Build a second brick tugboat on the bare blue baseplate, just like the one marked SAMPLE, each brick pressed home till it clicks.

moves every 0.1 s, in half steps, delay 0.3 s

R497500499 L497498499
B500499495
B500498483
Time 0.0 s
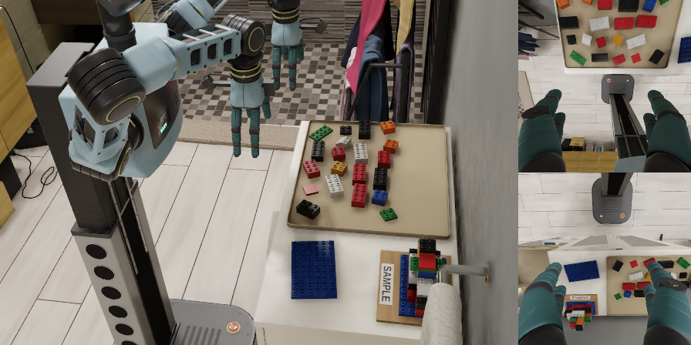C540 R481695514500600500520500598112t519434631i519566631m481566631r481434631e430628457 L501698577500600500481500402112t519566631i519434631m481434631r481566631e477657648

B500496466
B501493451
B501491440
B501491433
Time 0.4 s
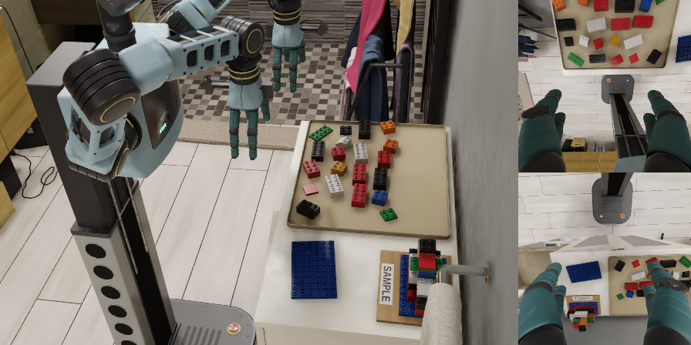C540 R479695511500600500523500597112t519434631i519566631m481566631r481434631e428628456 L502698574500600500478500403112t519566631i519434631m481434631r481566631e479657646

B500491431
B500491435
B500492443
B501494454
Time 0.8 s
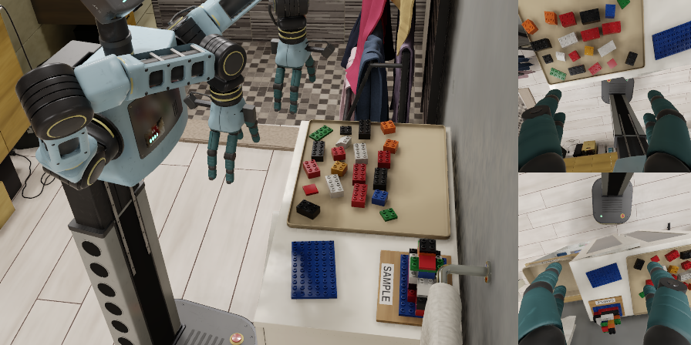C540 R470695493500600500540500592112t519434631i519566631m481566631r481434631e411628450 L504698550500600500460500408112t519566631i519434631m481434631r481566631e493657628

B501496469
B500498486
hold
hold
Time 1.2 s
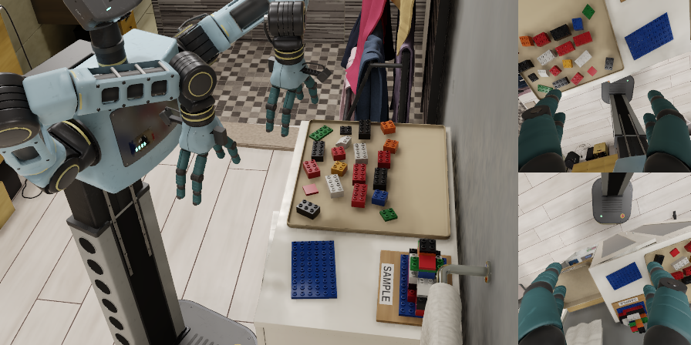C540 R459695480500600500554500584112t519434631i519566631m481566631r481434631e393628446 L502698531500600500446500416112t519566631i519434631m481434631r481566631e505657608

L498500505
hold
hold
hold
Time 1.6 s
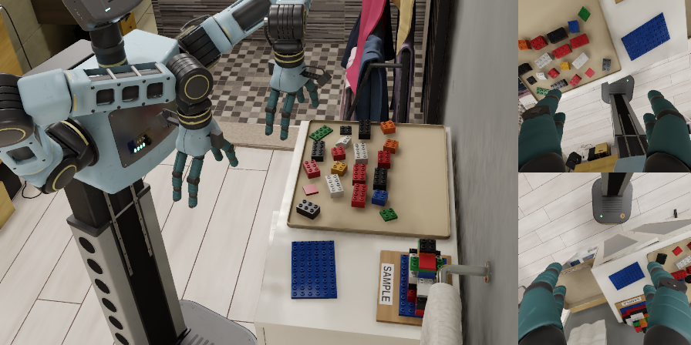C540 R459695480500600500555500583112t519434631i519566631m481566631r481434631e391628446 L502698530500600500445500416112t519566631i519434631m481434631r481566631e506657605

hold
hold
L502492506500504500500t500495500i500505500m500505500r500495500
L511484511501510502500t500488500i500512500m500512500r500488500
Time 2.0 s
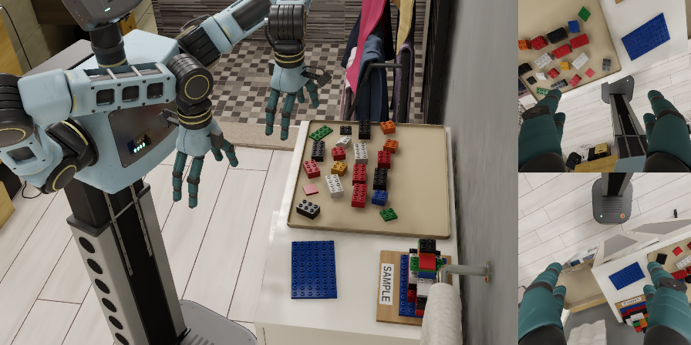C540 R459695479500600500555500583112t519434631i519566631m481566631r481434631e391628446 L502698530500600500445500416112t519566631i519434631m481434631r481566631e506657605

L531480522502518504500t500488500i500512500m500512500r500488500
L552480536504526505500t500489500i500511500m500511500r500489500
L577484552504534505500t500489500i500511500m500511500r500489500
L593490565507540506500t500489500i500511500m500511500r500489500
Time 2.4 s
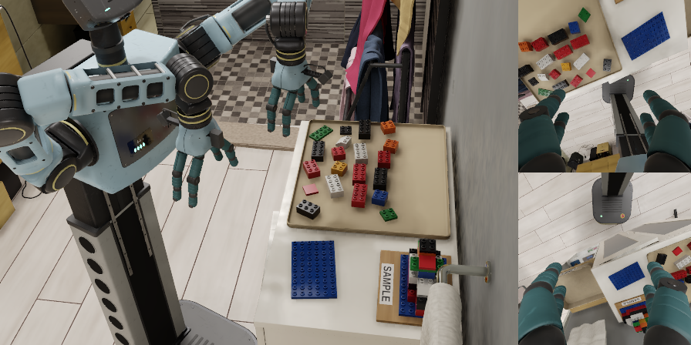C540 R459695479500600500555500583112t519434631i519566631m481566631r481434631e391628446 L503697531499600500443500418099t519557631i519442631m481442631r481558631e506657605

L598496567509544505500t500489500i500511500m500511500r500489500
L595504566509544505500t500489500i500511500m500511500r500489500
L586518559509546505500t500489500i500511500m500511500r500489500e499516513
L577534552510546504500t500488500i500511500m500511500r500489500
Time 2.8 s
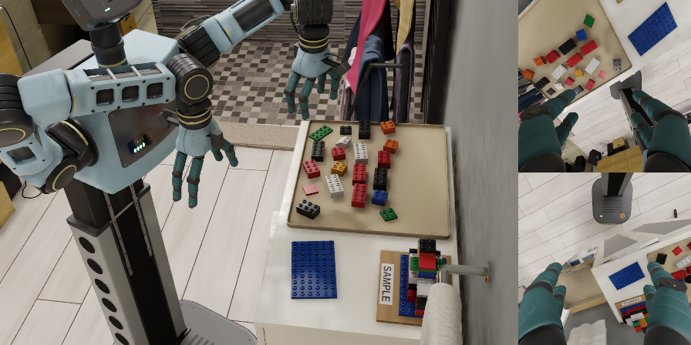C540 R459695479500600500555500583112t519434631i519566631m481566631r481434631e391628446 L515694539496600503429499430073t519544631i519455631m481455631r481546631e506661609

L565556546510546504500t500495500i500511500m500511500r500489500
L558576540510546502500t500495500i500505500m500505500r500495500
L550598535510546502500t500499499
L543616529512546502500t500492498i500509498m500509498r500491498
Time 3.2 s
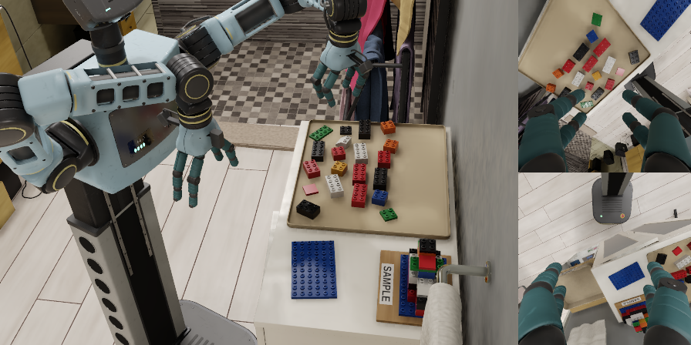C540 R459695479500600500555500583112t519434631i519566631m481566631r481434631e391628446 L529698549494599509413499450046t519530631i519467632m481467632r481533632e506664612

L532628523511548500500t500499499i500502499m500502499r500498499
L523634518511548500500t500494499i500510498m500510498r500490498
L514636513511546500500t500502501i500499500m500499500r500501500e507532497
L508634509510546498500r500502501e508526492
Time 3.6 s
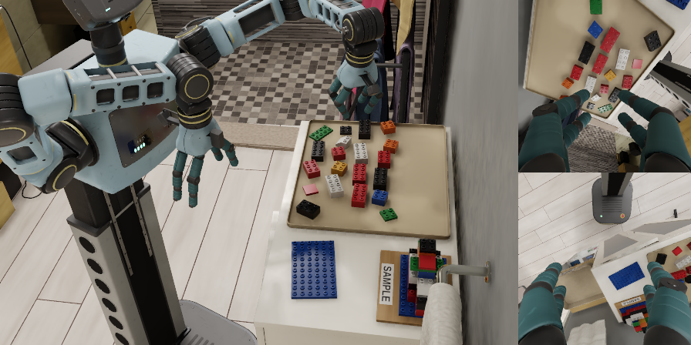C540 R459695479500600500555500583112t519434631i519566631m481566631r481434631e391628446 L538713554495599516404499473034t519524630i519474631m481474631r481526631e507669613

L504624505508542499500i500496501m500496501
L502610504506536499500
L499590503504528498500t500501500
L498572501504522498500
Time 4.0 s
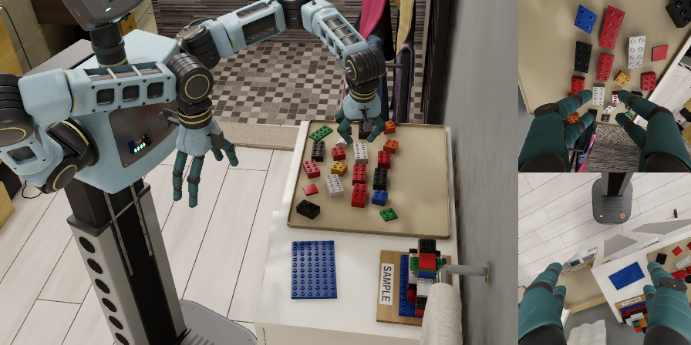C540 R459695479500600500555500583112t519434631i519566631m481566631r481434631e391628446 L541735557499597523400500499034t519525631i519475630m481475630r481525631e508675613

L496552500
L496534500
L497518499
hold
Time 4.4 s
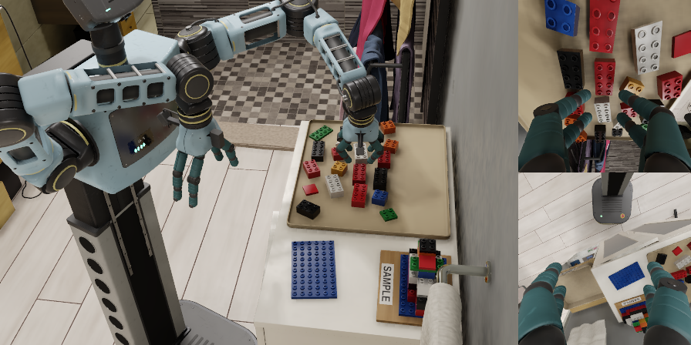C540 R459695479500600500555500583112t519434631i519566631m481566631r481434631e391628446 L542750557503597525401500515036t519526631i519474631m481474631r481526631e509679611

hold
hold
hold
hold
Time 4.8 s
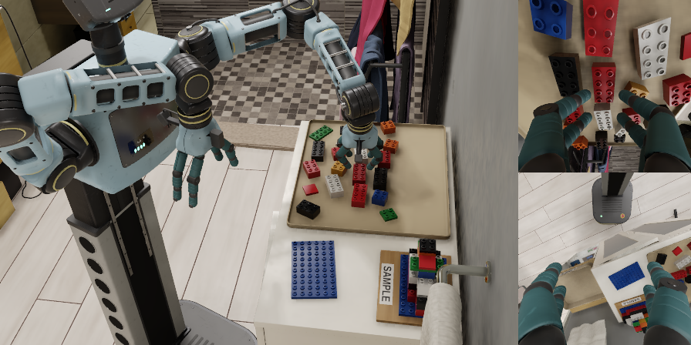C540 R459695479500600500555500583112t519434631i519566631m481566631r481434631e391628446 L542754557504597526401500516036t519526631i519474631m481474631r481526631e510680611

hold
L496496500
L494496501
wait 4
L498506501
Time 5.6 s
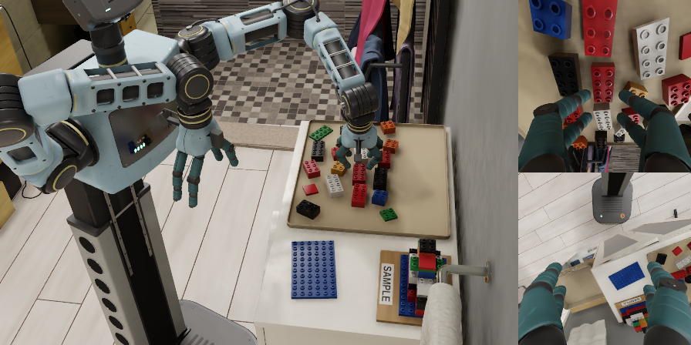C540 R459695479500600500555500583112t519434631i519566631m481566631r481434631e391628446 L541753557504597525401500516036t519526631i519474631m481474631r481526631e509680611

L500514500
L500522500
L499524498
L497520499
Lt500495500i500505500m500505500r500494500
L497506499
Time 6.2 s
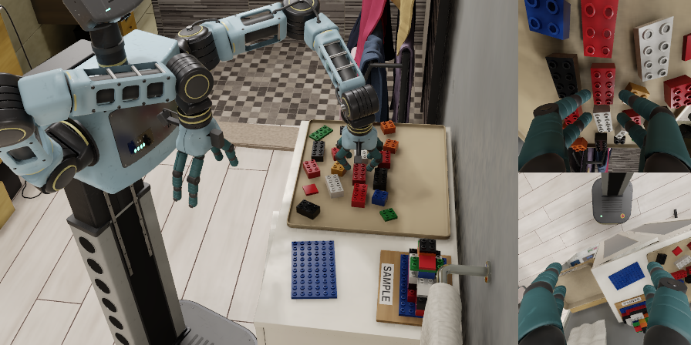C540 R459695479500600500555500583112t519434631i519566631m481566631r481434631e391628446 L541755557504597526401500516036t519526631i519474631m481474631r481526631e510680610

L497504499t500495500i500505500m500505500r500494500
Lt500500501i500501500m500505500r500494500
Lt500501500m500505500r500494500
Lm500505500r500494500
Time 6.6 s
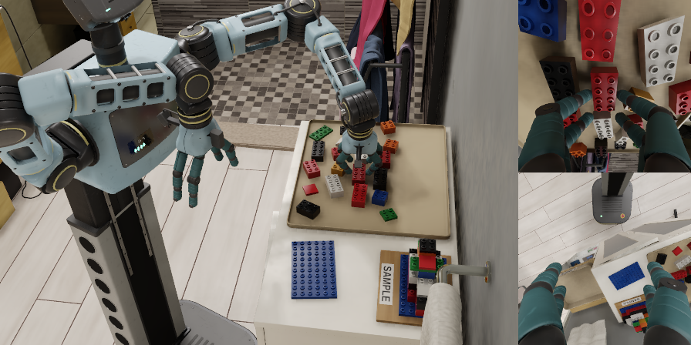C540 R459695479500600500555500583112t519434631i519566631m481566631r481434631e391628446 L541758557504597525401500516030t519523631i519477631m481477631r481522631e510681610

Lm500505500r500494500
Lm500505500r500494500
Lm500505500
Lm500505500
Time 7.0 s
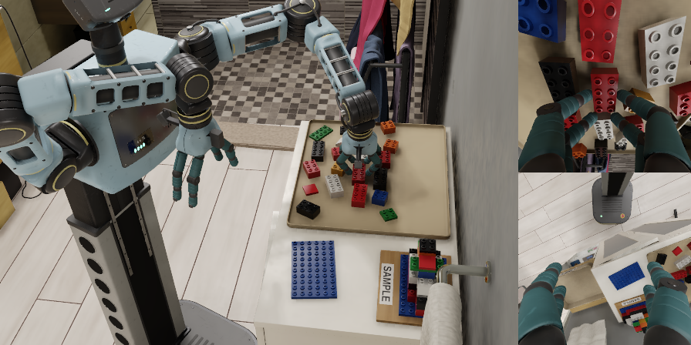C540 R459695479500600500555500583112t519434631i519566631m481566631r481434631e391628446 L542758557504597525401500516030t519523631i519477631m481483631r481515631e510681610

Lt500487496i500520493m500517492r500482491
Lt500475489i500537481m500532479r500467477
Lt500467482i500546468m500538467r500461465
Lm500536469r500464467
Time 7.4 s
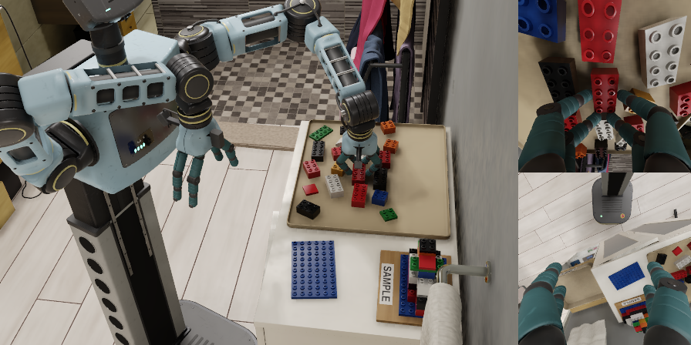C540 R459695479500600500555500583112t519434631i519566631m481566631r481434631e391628446 L541758557504597525401500516030t519524631i519477631m481488631r481510631e510681610

Lt500469484i500546468r500464468
Li500546467
hold
L498492501
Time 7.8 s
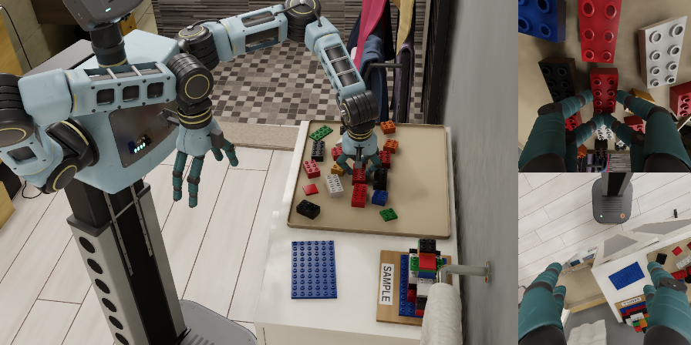C540 R459695479500600500555500583112t519434631i519566631m481566631r481434631e391628446 L542758557504597525401500516024t519520629i519479631m481494628r481504628e510682610

L498484501
L496470500
L496456500
L492450491500498500500
L485452474
L474460448500496500500
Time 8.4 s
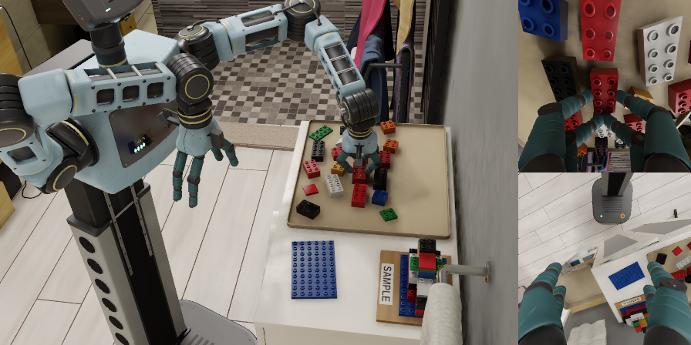C540 R459695479500600500555500583112t519434631i519566631m481566631r481434631e391628446 L542757557504597525401500516024t519520629i519479631m481494628r481504628e510681610

L462468421501496497500
L450478397499496498500e524482418
L443486383499494498500
L439490376
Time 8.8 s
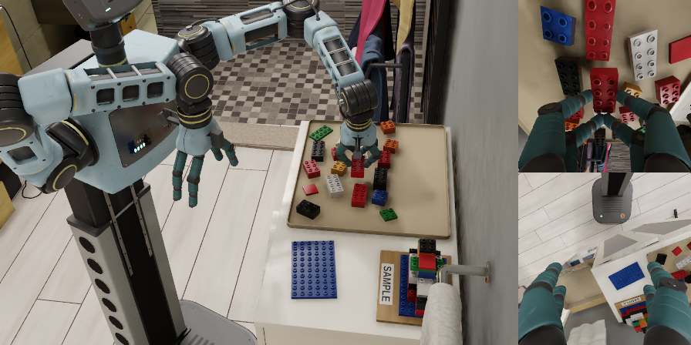C540 R459695480500600500555500583112t519434631i519566631m481566631r481434631e391628446 L540749554504597525401500515024t519520629i519479631m481494628r481504628e510679609

L437494373500494500500
L435498373499494498500
L435500373497494499500
L438500374497494499500
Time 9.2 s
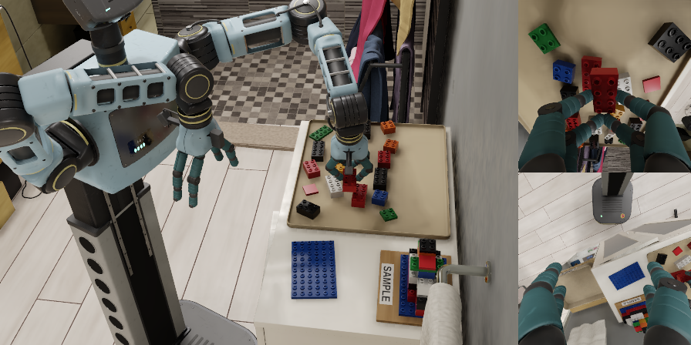C540 R459695479500600500555500583112t519434631i519566631m481566631r481434631e391628446 L532746536504597525401501512024t519520629i519479631m481494628r481504628e514677595

L439502376497494499500
L442504384
L447510396497496499500
L455516415
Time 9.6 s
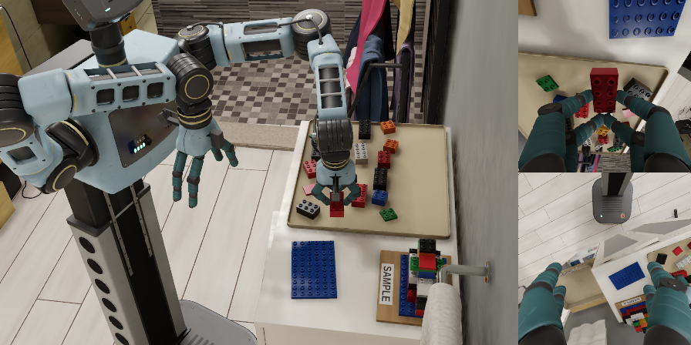C540 R459695479500600500555500583112t519434631i519566631m481566631r481434631e391628446 L523746516504597526400501509024t519520629i519479631m481494628r481504628e515677576

L465522434
L477526456497498499500
L487524475e486508473
L493518490
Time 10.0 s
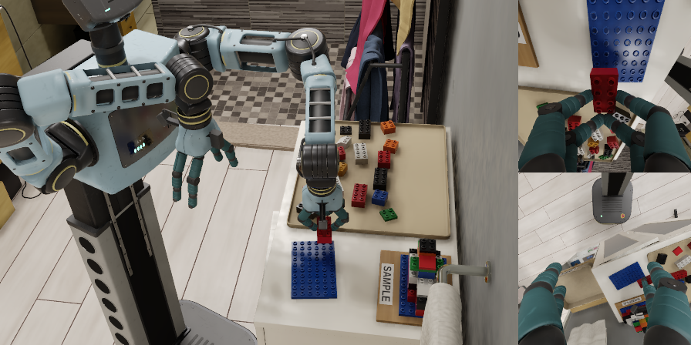C540 R458695479500600500555500583112t519434631i519566631m481566631r481434631e391628446 L514748498503597526400502507024t519520629i519479631m481494628r481504628e511679559

L497510499
hold
hold
hold
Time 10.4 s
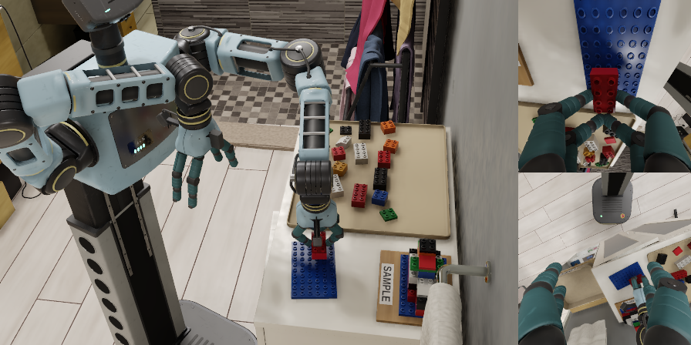C540 R458695479500600500555500583112t519434631i519566631m481566631r481434631e390628446 L512752492504597525400502506024t519520629i519479631m481494628r481504628e508681553

hold
hold
hold
L500500504
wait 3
Lt500470485i500547466
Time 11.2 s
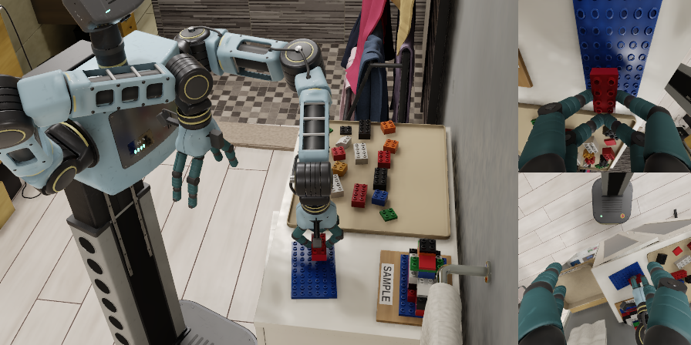C540 R458695479500600500555500583112t519434631i519566631m481566631r481434631e390628446 L512752492504597525400502506024t519520629i519479631m481494628r481504628e508681553

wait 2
L501502502
L503506503
L503514503
L502520504
L499520503
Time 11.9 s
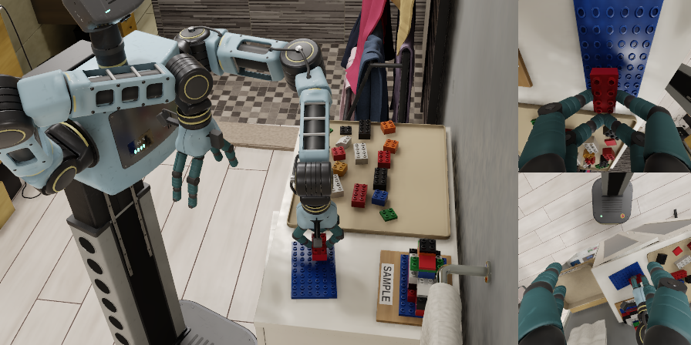C540 R458695479500600500555500583112t519434631i519566631m481566631r481434631e390628446 L512752492504597525400502506024t519520630i519479631m481494628r481504628e508681553

hold
L498506501
hold
hold
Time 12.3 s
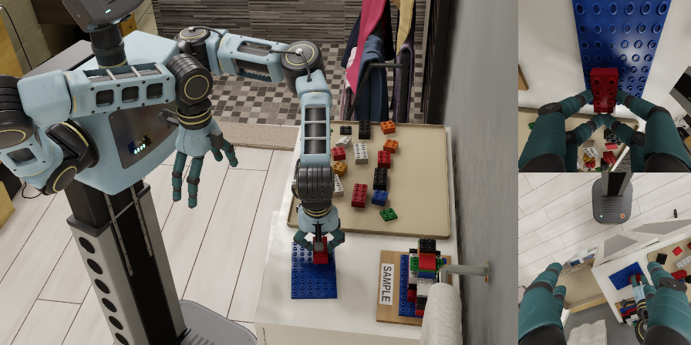C540 R459695479500600500555500583112t519434631i519566631m481566631r481434631e390628446 L512756492504597525400502506024t519520630i519479631m481494628r481504628e508683553

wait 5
L498502501
L498504501501500497500
L498506501
L499510503
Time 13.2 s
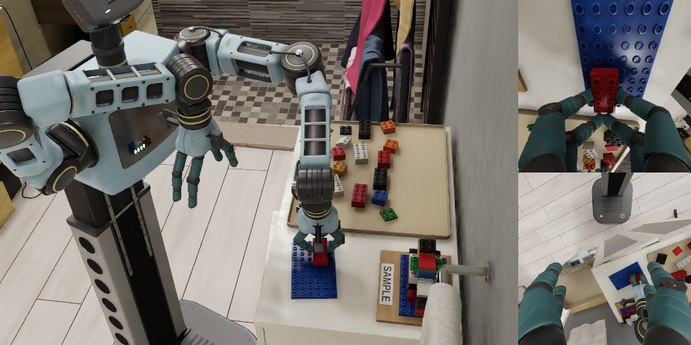C540 R458695479500600500555500583112t519434631i519566631m481566631r481434631e390628446 L512756492504597525400502506024t519520630i519479631m481494628r481504628e508683553

L499514503
L498522505
L499530507
L499530507
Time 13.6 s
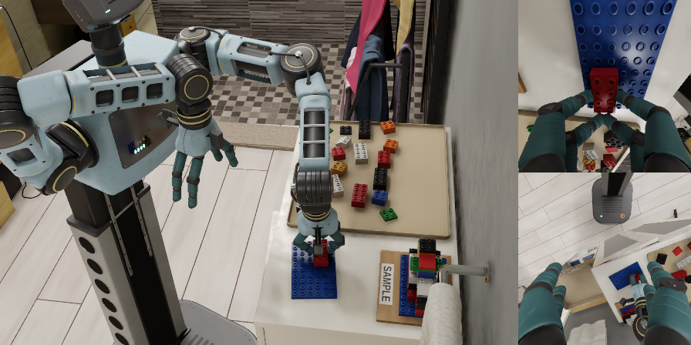C540 R458695479500600500555500583112t519434631i519566631m481566631r481434631e390628446 L512757492505597525400503506024t519520630i519479631m481494628r481504628e508684552

L500528504501502502500t500469484i500546468
hold
hold
hold
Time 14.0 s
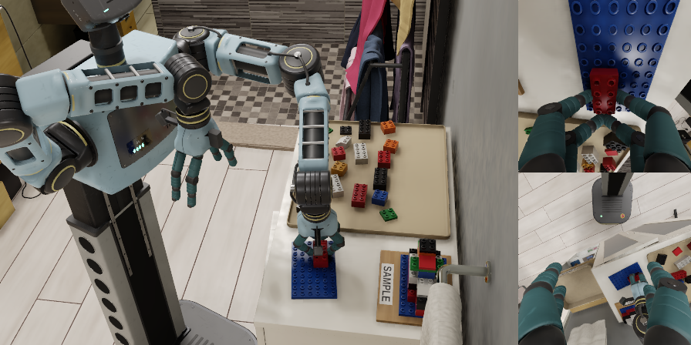C540 R458695479500600500555500583112t519434631i519566631m481566631r481434631e391628446 L512759492505597524400504506024t518520629i519479631m481494628r481504628e508685552

hold
L500512504t500484494i500527488m500521487r500479487
L499502503504500500500t500499500i500499500m500499500r500499500
L499500503t500502500i500498500m500498500r500502500
Lt500504500i500497500m500496500r500504500
L499500503t500508501i500494500m500487501r500514501
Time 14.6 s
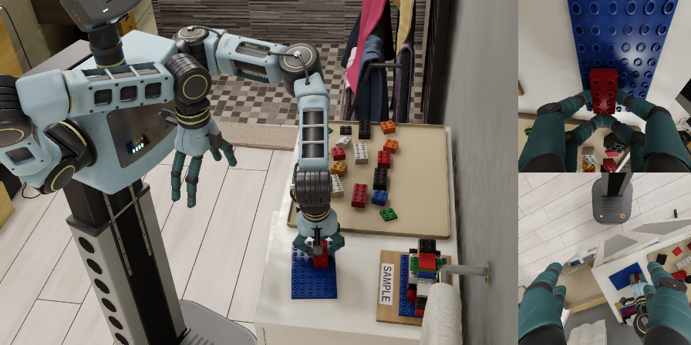C540 R458695479500600500555500583112t519434631i519566631m481566631r481434631e391628446 L512759492505597523400504506024t518519629i519479631m481494628r481504628e508685553

L497498503t500510501i500493500m500483502r500520502
L497488503i500498501m500483502r500522502
L499478503t500501501i500501500m500490501r500514501
L502464506t500496501r500505501
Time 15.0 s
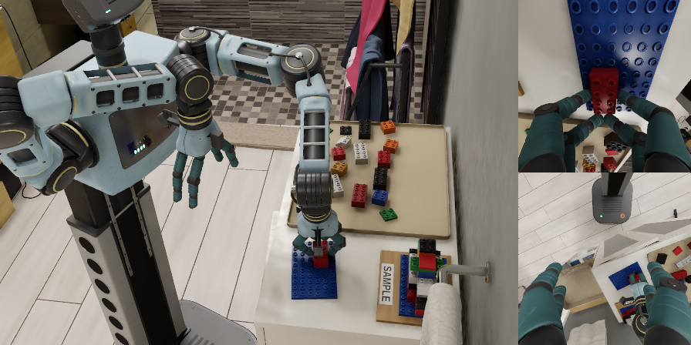C540 R459695479500600500555500583112t519434631i519566631m481566631r481434631e390628446 L513759492505597525400503506034t518524629i519475631m481489629r481509629e508685552

L505456511498502501500t500499501i500502500m500501500r500499500
L517454530496502502500t500495499i500510498m500510498r500489498
L530460555496502502500t500499500i500499500m500499500r500501500
L548468582494502502500i500497500r500503500
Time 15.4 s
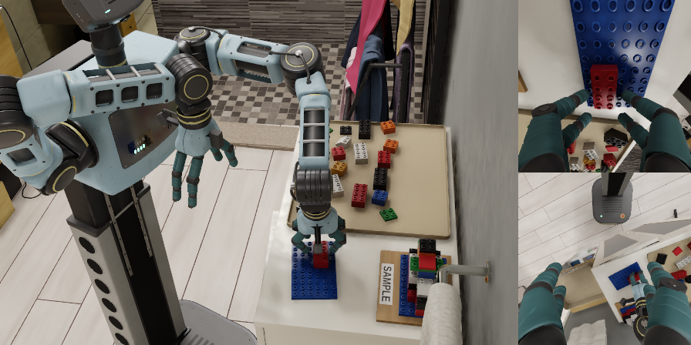C540 R458695479500600500555500583112t519434631i519566631m481566631r481434631e390628446 L513756492505597525400503506041t518529631i519472631m481473631r481528631e508683553

L561476602492504501500r500505501
L569486616490504502500
L573492621490504502500
L573496621488504503500
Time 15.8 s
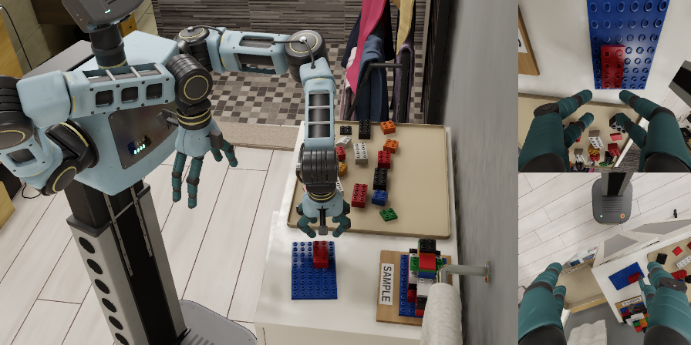C540 R458695479500600500555500583112t519434631i519566631m481566631r481434631e390628446 L517749499505597523400503507036t518527631i519475630m481475630r481525631e512679561

L573498621488506503500e498498627
L571498622486506504500
L571498622488506503500
L571498622488504503500
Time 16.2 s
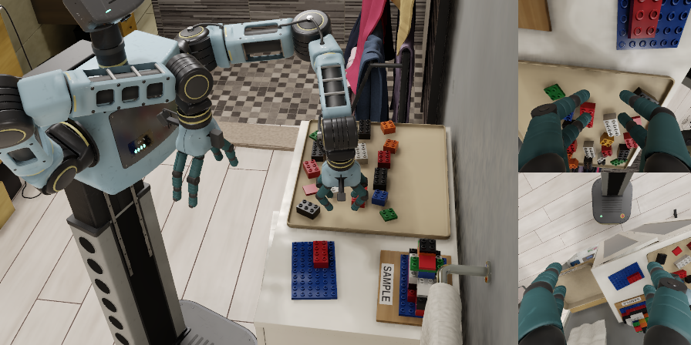C540 R459695479500600500555500583112t519434631i519566631m481566631r481434631e390628446 L528748517504599516400502510039t518528631i519472631m481473631r481527631e515678583

L573500621488504503500
L573502619490504502500
L569504616492504501500
L563506606494504501500
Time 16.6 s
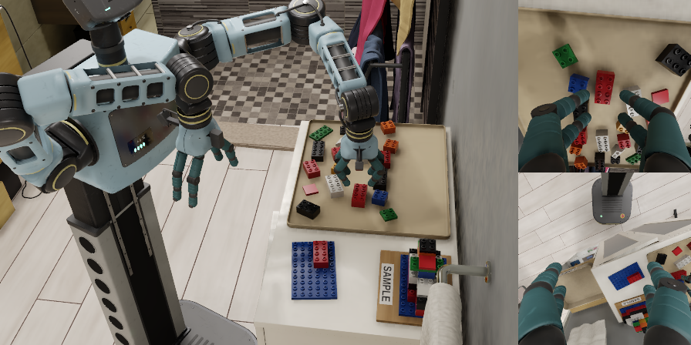C540 R459695479500600500555500583112t519434631i519566631m481566631r481434631e391628446 L539748534503600509401501512039t518528631i519472631m481473631r481527631e512679603

L554510592494504501500
L544518573
L532524554498502501500
L519524533
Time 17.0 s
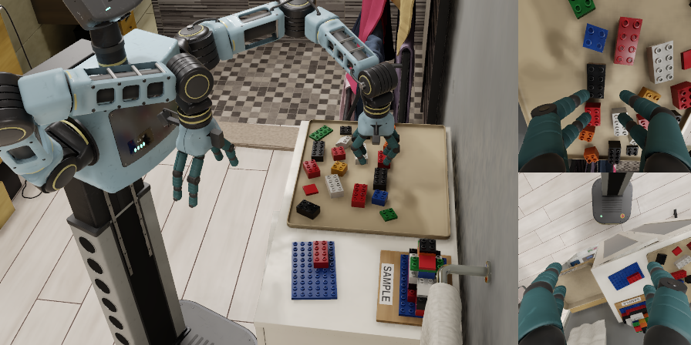C540 R459695480500600500555500583112t519434631i519566631m481566631r481434631e391628446 L550748553501600503401501515039t518528631i519472631m481473631r481527631e507681616

L507520517
L501514506
hold
hold
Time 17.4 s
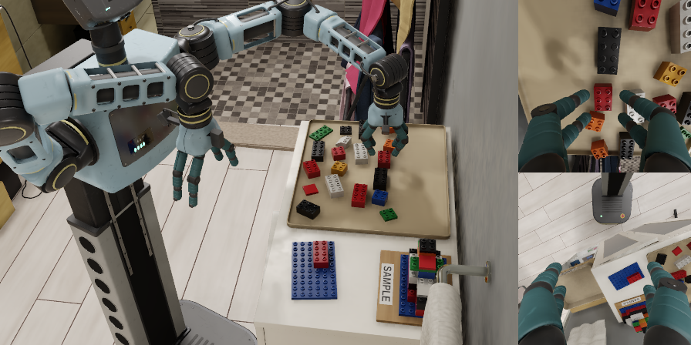C540 R459695480500600500555500583112t519434631i519566631m481566631r481434631e391628446 L558752566500600500401500516039t518528631i519472631m481473631r481527631e505683619

hold
hold
hold
hold
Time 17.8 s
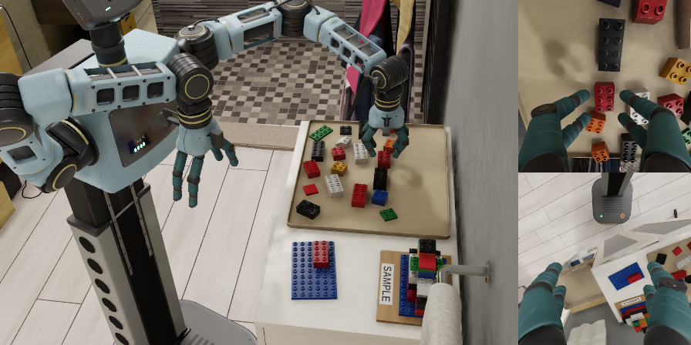C540 R459695479500600500555500583112t519434631i519566631m481566631r481434631e391628446 L558754567500600501401500516039t518528631i519472631m481473631r481527631e505683619

L496496495
hold
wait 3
L497508499498498501500
L497518497
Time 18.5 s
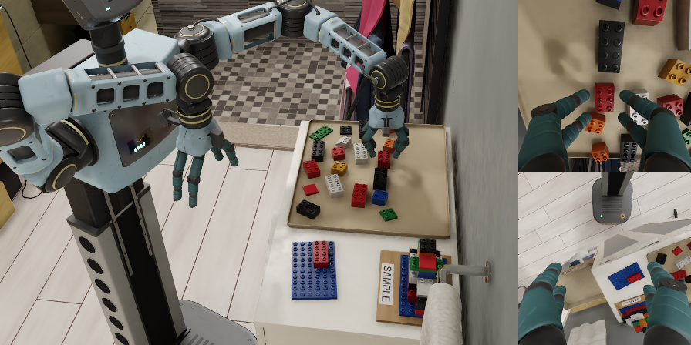C540 R459695479500600500555500583112t519434631i519566631m481566631r481434631e391628446 L558754566500600501401500516039t518528631i519472631m481473631r481528631e505683619

L497526497
L497530497
L497522499
L497514499t500495500i500505500m500505500r500495500
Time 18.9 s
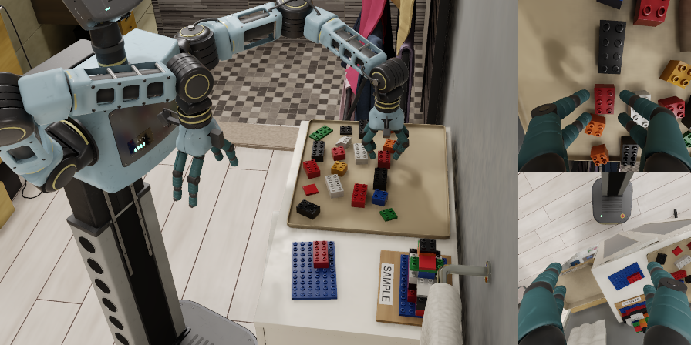C540 R459695479500600500555500583112t519434631i519566631m481566631r481434631e391628446 L558755566500600500401500515039t518528631i519472631m481473631r481527631e505683619

L496506502i500510500m500509500
L496504502t500495500i500506501m500504501r500495500e504496498
Lt500495500i500504500m500504500r500495500e501496497
Lt500494498i500509497m500509497r500491497
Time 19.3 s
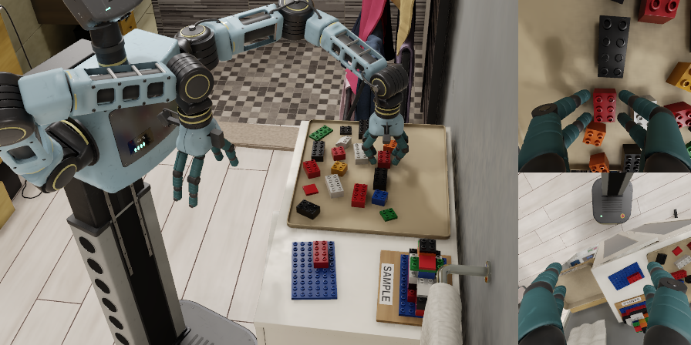C540 R459695479500600500555500583112t519434631i519566631m481566631r481434631e391628446 L558759565500600500401500515034t518525631i519475631m481475631r481525631e506685618

Lt500482492i500528487m500529487r500472487
Lt500471485i500543473m500543473r500458474
Lt500469483i500545469m500545469r500456470
Li500545469
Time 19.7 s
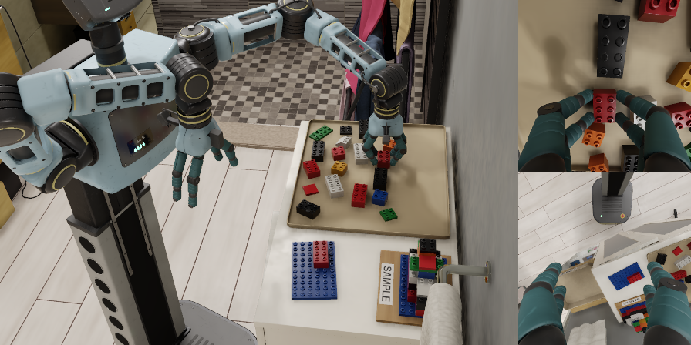C540 R459695479500600500555500583112t519434631i519566631m481566631r481434631e391628446 L558759566500600500401500515027t518522631i519478631m481479631r481522631e506684618

Lr500456471
hold
Lt501470485
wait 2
L497488499
L497476499
L497458497
